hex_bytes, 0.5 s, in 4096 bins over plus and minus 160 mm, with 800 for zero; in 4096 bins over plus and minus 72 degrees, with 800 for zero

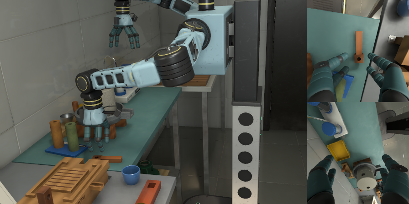R -149 259 1521, -5 100 -6, 81 0 -59, 110, tips 19 -63 131, 19 63 131, -19 63 131, -19 -63 131. L -219 501 1033, 1 100 0, -15 0 -99, 42, tips 19 30 131, 19 -29 131, -19 -29 131, -19 29 131. Base. Camera 1367, -2 33 94, 100 7 0

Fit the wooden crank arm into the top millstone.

8027FB80280080080003E80080080080080080080080080080080080080480E8687FF7FF7FA97480080080080080D80280080F804800800802800800800
